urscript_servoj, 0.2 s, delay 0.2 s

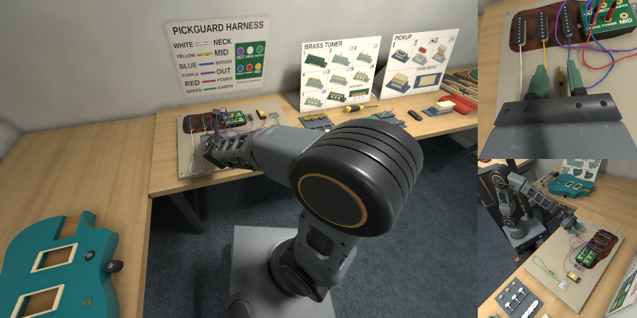R joints -45 7 126 -114 27 -49, 463 289 46, 84 25 -48, 29 -96 0, 34. Torso joints 353. Base. Camera 15 170 493, 61 3 -79, 4 -100 0
servoj([-0.7792, 0.1260, 2.2065, -1.9980, 0.4705, -0.8491])
rq_move(164)
set_torso([0.353])
set_base([0.000, 0.000, 0.0000])

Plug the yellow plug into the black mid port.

servoj([-0.7773, 0.1306, 2.2004, -1.9845, 0.4623, -0.8611])
set_base([0.000, 0.000, -0.0001])
